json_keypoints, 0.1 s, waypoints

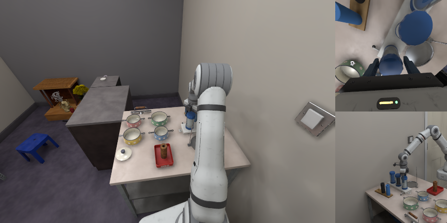R 597 -227 904, 0 0 -100, -91 -41 0, 70. Base. Camera 6 124 1491, 74 -23 -63, -30 -95 0
{"arm": {"points": [597.8, -226.5, 1024.2, 638.3, -208.1, 904.1, 556.6, -245.3, 904.4]}, "base": [0.0, 0.0, 0.000]}

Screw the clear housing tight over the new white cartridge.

{"arm": {"points": [597.5, -226.0, 1024.9, 628.6, -212.4, 904.8, 565.8, -240.2, 905.0]}, "base": [-0.5, 0.0, 0.000]}
